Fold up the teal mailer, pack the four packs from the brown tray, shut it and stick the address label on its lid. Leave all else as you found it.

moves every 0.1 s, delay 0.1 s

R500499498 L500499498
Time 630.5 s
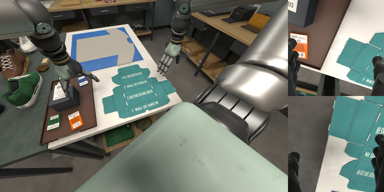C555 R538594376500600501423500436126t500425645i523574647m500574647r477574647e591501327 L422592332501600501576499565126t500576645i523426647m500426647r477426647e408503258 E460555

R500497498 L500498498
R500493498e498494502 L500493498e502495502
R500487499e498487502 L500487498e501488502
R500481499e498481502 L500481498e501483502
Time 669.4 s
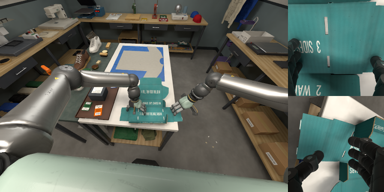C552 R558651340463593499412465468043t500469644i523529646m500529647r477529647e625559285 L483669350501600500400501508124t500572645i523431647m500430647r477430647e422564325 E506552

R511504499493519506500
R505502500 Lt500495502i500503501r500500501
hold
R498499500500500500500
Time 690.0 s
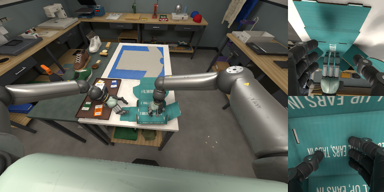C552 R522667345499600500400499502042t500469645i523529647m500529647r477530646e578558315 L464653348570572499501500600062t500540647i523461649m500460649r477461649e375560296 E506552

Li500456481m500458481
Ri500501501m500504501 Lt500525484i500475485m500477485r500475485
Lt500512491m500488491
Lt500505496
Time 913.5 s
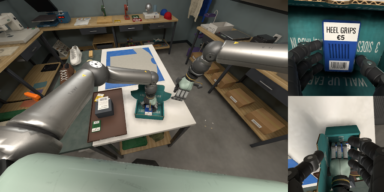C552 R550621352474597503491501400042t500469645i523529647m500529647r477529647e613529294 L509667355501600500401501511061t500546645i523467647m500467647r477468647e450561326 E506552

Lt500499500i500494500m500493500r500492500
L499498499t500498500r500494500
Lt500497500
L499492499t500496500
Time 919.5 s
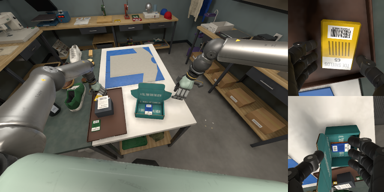C552 R551619353474597503491501400042t500469645i523529647m500529647r477529647e614528294 L401668388502600500401502512067t500545645i523461647m500460647r477459647e408562320 E506552

L501504497t500495500i500505500m500505500r500505500
L501504497i500505500m500505500r500505500
Lt500495500i500505500m500505500r500505500
Li500505500m500505500r500505500
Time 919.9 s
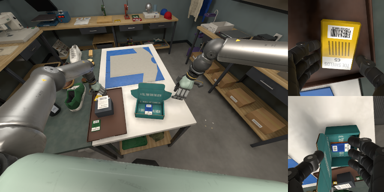C552 R551618353474597503491501400042t500469645i523529647m500529647r477529647e614528294 L401668388502600500401502512062t500544645i523465647m500465647r477463647e408563321 E506552

Lt500495500i500505500m500505500r500505500
Li500505500m500505500r500505500
Lt500499500i500501500m500505500r500505500
Lm500501500r500505500
L500503497r500501500
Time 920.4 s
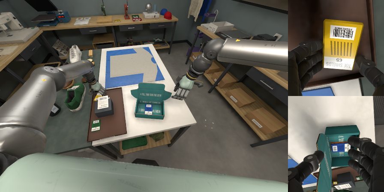C552 R551619353474597503491501400042t500469645i523529647m500529647r477529647e613528294 L401668388502600500401502512058t500545645i523469647m500469647r477469647e408563321 E506552

Lt500493500i500503500m500502500r500502500
L500504497t500487499i500505499m500505499r500504499
Lt500484499i500507499m500507499r500506499
hold
Lt500485499i500507499m500507499r500507499
hold
hold
L500503496
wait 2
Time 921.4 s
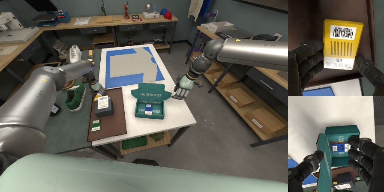C552 R551619353474597503491501400042t500469645i523529647m500529647r477529647e613528294 L401668388502600500401502513055t500543644i523470647m500470646r477470646e408562320 E506552

hold
L500494497
L500487497
L500476498
L500468497
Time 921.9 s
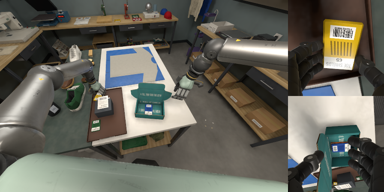C552 R551619352474597503491501400042t500469645i523529647m500529647r477529647e614528293 L401666388503600500401503513055t500543645i523470647m500470647r477469646e407560319 E506552

L500459496
L503455495
L517465489
L533479481
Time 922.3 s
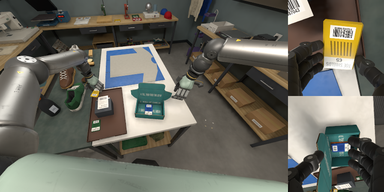C552 R551618352474597503491501400042t500469645i523529647m500529647r477529647e614528293 L401650387503600500401503513055t500543645i523470647m500470647r477469646e400550317 E506552

L543490476
L546496474500499501500e496494497
L549499473
L549499473
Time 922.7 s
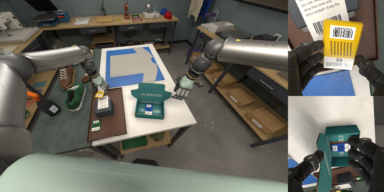C552 R551618352474597503491501400042t500469645i523529647m500529647r477529647e614528293 L418644378502600500401502512055t500543645i523470647m500470647r477469646e394544313 E506552

L549498473
L547498474
L547499474e516499509
L548499473500499500500e518500510
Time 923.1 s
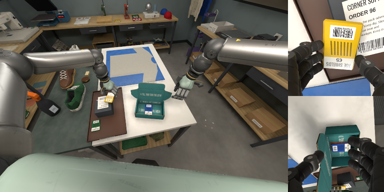C552 R551618352474597503491501400042t500469645i523529647m500529647r477529647e614528293 L437644369502600500401502512055t500543645i523470647m500470647r477469646e395544314 E506552

L549498473e520502511
L549498474e526497513
L549498475e531492514
L549500477e534497514
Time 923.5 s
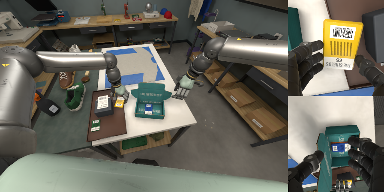C552 R551618353474597503491501400042t500469645i523529647m500529647r477529647e614528293 L460643357502600500401502511055t500543645i523470647m500470647r477469646e403543319 E506552

L551499488500500500500e541501515
L553499498
L554500503
L553500503
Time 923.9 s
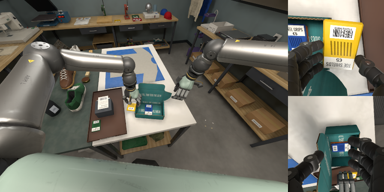C552 R550619353474597503491501400042t500469645i523529647m500529647r477529647e614528294 L482644352501600500401501511055t500543645i523470647m500470647r477469646e420543325 E506552

L554499504500499500500e557500505
L550502503e558497501
L534516503e543506499
L516531502
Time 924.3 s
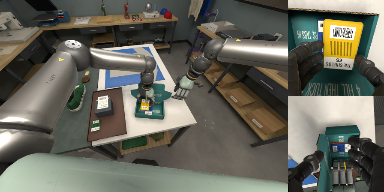C552 R550619352474597503491501400042t500469645i523529647m500529647r477529647e614528293 L503644353501600499400501510055t500543645i523470647m500470647r477469646e443543327 E506552

L504536501
L499531501
L498523500
L499515498
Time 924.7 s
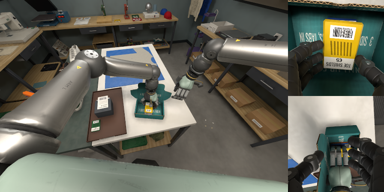C552 R550619352474597503491501400042t500469645i523529647m500529647r477529647e613528293 L510658355501600499400501510055t500543645i523470647m500470647r477469646e450552327 E506552

L500507498
hold
hold
hold
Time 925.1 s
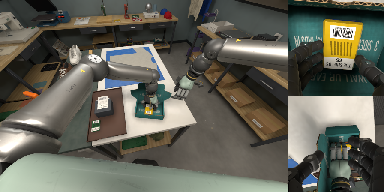C552 R550619352474597503491501400042t500469645i523529647m500529647r477529647e613528293 L510663355501600500400501510055t500543645i523470647m500470647r477469646e451555327 E506552

hold
Lt500489499i500506499m500506499r500505499
Lt500496500i500502500m500502500r500502500
L499498499t500501500i500499500m500499500r500499500
hold
Lt500501500i500499500m500499500r500499500
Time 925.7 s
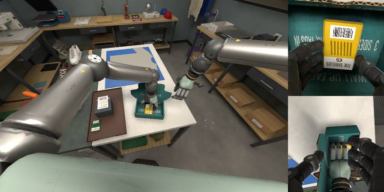C552 R550619352474597503491501400042t500469645i523529647m500529647r477529647e613528293 L510663355501600500400501510057t500544645i523469647m500469647r477469647e451554327 E506552

Lt500501500i500499500m500499500r500499500
Lt500503500i500497500m500497500r500497500
Lt500504500i500495500m500495500r500495500
Lt500502500i500492500m500492500r500492500
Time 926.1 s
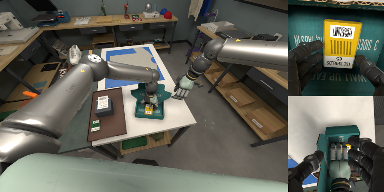C552 R550619352474597503491501400042t500469645i523529647m500529647r477529647e613528293 L510662355501600500400501510060t500545645i523468647m500468647r477467647e451554327 E506552

Li500492500m500493500r500493500
Lt500498500
Lt500497500
L499496499t500497500
